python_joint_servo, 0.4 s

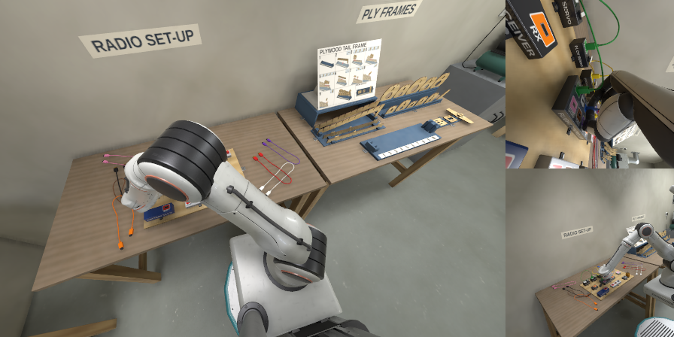R joints -57 35 107 -94 84 62, 514 276 37, 14 -71 -69, 99 6 14, 0, tips 23 56 154, 26 78 155, 9 64 89, -15 61 80, -31 60 73. Torso joints 508. Base. Camera 11 140 714, 57 -15 -81, -25 -97 0
arm.servo_j([-0.992, 0.611, 1.870, -1.636, 1.458, 1.086])
arm.gripper.move(0.000)
arm.move_thumb(0.023, 0.056, 0.154)
arm.move_index(0.026, 0.078, 0.155)
arm.move_middle(0.009, 0.064, 0.089)
arm.move_ring(-0.015, 0.061, 0.080)
arm.move_little(-0.031, 0.060, 0.073)
torso.move(0.508)
base.move(0.000, 0.000, 0.000)

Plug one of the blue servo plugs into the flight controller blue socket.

arm.servo_j([-0.990, 0.614, 1.866, -1.637, 1.461, 1.080])
arm.move_thumb(0.025, 0.063, 0.150)
arm.move_index(0.027, 0.071, 0.152)
arm.move_middle(0.009, 0.064, 0.088)
arm.move_ring(-0.015, 0.061, 0.079)
arm.move_little(-0.031, 0.060, 0.072)
